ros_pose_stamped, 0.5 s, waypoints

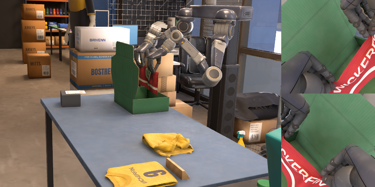R 453 -71 1040, 3 8 -100, 95 32 6, 0, tips 13 41 124, 21 50 126, 3 51 123, -12 47 121, -28 49 109. L 454 75 1029, 3 -6 -100, -94 35 -5, 0, tips 14 -39 124, 21 -51 126, 3 -48 126, -13 -47 122, -28 -49 109. Base. Camera 1394 1916 1385, -41 -88 -23, -91 42 3
right_pose: {position: {x: 0.4535, y: -0.0712, z: 1.0398}, orientation: {x: -0.582, y: -0.812, z: -0.043, w: 0.013}}
right_gripper: {position: 0.0000}
right_thumb: {thumb_x: 0.0133, thumb_y: 0.0410, thumb_z: 0.1236}
right_index: {index_x: 0.0213, index_y: 0.0500, index_z: 0.1256}
right_middle: {middle_x: 0.0030, middle_y: 0.0507, middle_z: 0.1233}
right_ring: {ring_x: -0.0122, ring_y: 0.0473, ring_z: 0.1213}
right_little: {little_x: -0.0280, little_y: 0.0488, little_z: 0.1087}
left_pose: {position: {x: 0.4543, y: 0.0751, z: 1.0287}, orientation: {x: 0.569, y: -0.822, z: 0.033, w: 0.006}}
left_gripper: {position: 0.0000}
left_thumb: {thumb_x: 0.0141, thumb_y: -0.0390, thumb_z: 0.1241}
left_index: {index_x: 0.0213, index_y: -0.0508, index_z: 0.1258}
left_middle: {middle_x: 0.0031, middle_y: -0.0478, middle_z: 0.1256}
left_ring: {ring_x: -0.0128, ring_y: -0.0469, ring_z: 0.1217}
left_little: {little_x: -0.0280, little_y: -0.0491, little_z: 0.1089}
base: {forward: 0.0000, left: 0.0000, turn_left: 0.000}

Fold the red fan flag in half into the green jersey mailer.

right_pose: {position: {x: 0.4588, y: -0.0674, z: 1.0135}, orientation: {x: -0.579, y: -0.815, z: -0.040, w: 0.010}}
right_thumb: {thumb_x: 0.0204, thumb_y: 0.0772, thumb_z: 0.1035}
right_index: {index_x: 0.0185, index_y: 0.0280, index_z: 0.1144}
right_middle: {middle_x: 0.0044, middle_y: 0.0432, middle_z: 0.1194}
right_ring: {ring_x: -0.0121, ring_y: 0.0472, ring_z: 0.1213}
right_little: {little_x: -0.0279, little_y: 0.0488, little_z: 0.1087}
left_pose: {position: {x: 0.4603, y: 0.0792, z: 1.0041}, orientation: {x: 0.565, y: -0.824, z: 0.036, w: 0.008}}
left_gripper: {position: 0.0004}
left_thumb: {thumb_x: 0.0202, thumb_y: -0.0769, thumb_z: 0.1033}
left_index: {index_x: 0.0185, index_y: -0.0272, index_z: 0.1136}
left_middle: {middle_x: 0.0054, middle_y: -0.0361, middle_z: 0.1187}
left_little: {little_x: -0.0280, little_y: -0.0490, little_z: 0.1089}
base: {forward: -0.0001, left: -0.0001, turn_left: 0.000}
